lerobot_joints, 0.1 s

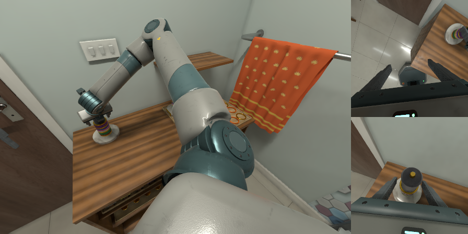R joints -61 133 39 116 50 -60 -72, 683 -386 130, 59 -26 -77, -41 -91 0, 88. L joints 101 10 -77 84 -81 106 -104, 602 -27 306, 0 0 -100, 0 -100 0, 128. Torso joints 630. Base. Head -66 41. Camera 90 -79 603, 30 -69 -66, -92 -40 0
{"right_j1.pos": -60.7, "right_j2.pos": 132.8, "right_j3.pos": 39.1, "right_j4.pos": 116.1, "right_j5.pos": 49.5, "right_j6.pos": -60.3, "right_j7.pos": -72.2, "right_grip.pos": 68, "left_j1.pos": 100.6, "left_j2.pos": 9.8, "left_j3.pos": -77.0, "left_j4.pos": 83.7, "left_j5.pos": -81.1, "left_j6.pos": 105.7, "left_j7.pos": -103.6, "left_grip.pos": 100, "t1.pos": 630.0, "forward.pos": 0.0, "left.pos": 0.0, "turn_left.pos": 0.0, "pan.pos": -66.4, "tilt.pos": 41.2}

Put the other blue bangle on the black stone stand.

{"right_j1.pos": -58.8, "right_j2.pos": 132.5, "right_j3.pos": 39.0, "right_j4.pos": 117.0, "right_j5.pos": 51.1, "right_j6.pos": -60.8, "right_j7.pos": -73.1, "right_grip.pos": 68, "left_j1.pos": 100.6, "left_j2.pos": 9.8, "left_j3.pos": -77.0, "left_j4.pos": 83.7, "left_j5.pos": -81.0, "left_j6.pos": 105.7, "left_j7.pos": -103.6, "left_grip.pos": 100, "t1.pos": 630.2, "forward.pos": 0.0, "left.pos": 0.0, "turn_left.pos": 0.0, "pan.pos": -66.4, "tilt.pos": 41.2}
